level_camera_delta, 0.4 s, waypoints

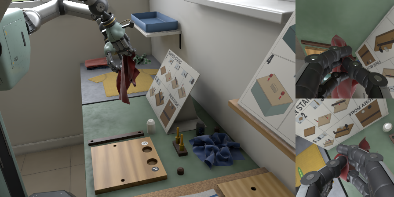R -97 312 1141, 42 87 27, -18 37 -91, 0, tips 0 -6 145, 23 -4 144, 0 9 150, -23 -4 144. L -175 445 1299, 24 81 -54, 92 0 40, 0, tips 0 4 145, 23 2 144, 0 -12 148, -23 5 144. Base. Camera 662, -2 43 90, 100 6 0

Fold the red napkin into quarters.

R500500500t500511495i500500501m500485494r500499500 L497507508t500489494i500500500m500511496r500500500 B500500500
